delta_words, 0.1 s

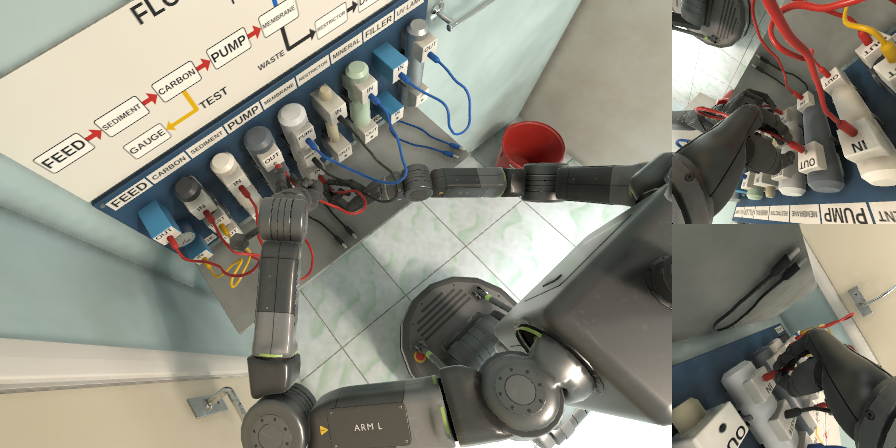R -111 832 436, -86 -9 50, -49 41 -77, 0, tips 14 37 123, 24 51 126, 7 51 125, -10 40 63, -21 39 58. L -182 665 377, -33 23 92, -34 -93 12, 15, tips 15 -32 124, 24 -60 124, 6 -64 125, -10 -40 66, -22 -39 60. Base. Camera 972, -10 92 37, 99 11 0

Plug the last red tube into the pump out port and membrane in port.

R left 2 away 4 tipaway 0t501506498i499495498m500496498r500500501l501500501 L right 3 down 3 away 1 tipaway 0 close 6t500495500i500501501m500504500r500500500l500500500 B500500500
